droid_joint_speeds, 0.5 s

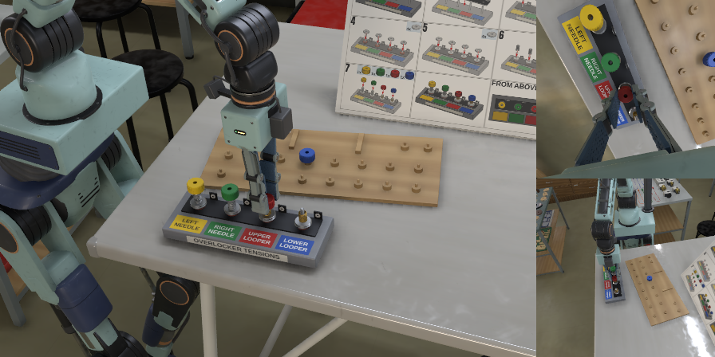R joints 10 25 -1 101 1 54 -13, 508 -91 78, 0 0 -100, -2 100 0, 24. Torso joints 397. Base. Camera 1003 -884 870, -41 66 -63, 88 46 -8

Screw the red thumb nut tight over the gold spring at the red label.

[-0.32, 0.02, -0.40, 0.00, 0.20, 0.01, 1.79, 0.88, 0.000, 0.000, 0.000, 0.000]
